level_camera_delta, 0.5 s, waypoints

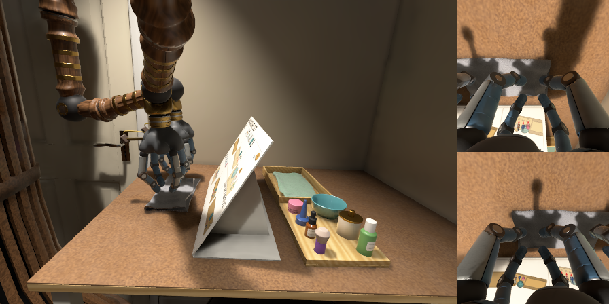R -179 281 622, 6 100 0, 71 -5 70, 43, tips 0 -31 179, 31 0 178, 0 31 179, -31 0 179. L -177 281 776, 6 100 0, -70 4 72, 44, tips 0 32 179, 32 0 179, 0 -32 179, -31 0 179. Base. Camera 349, 1 27 96, 100 -4 0

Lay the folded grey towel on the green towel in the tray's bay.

R461526496499502496501t500500500i500500500m500500500r499500500 L463526500500501496501t500500500i500500500m500500500r500500500 B500500500
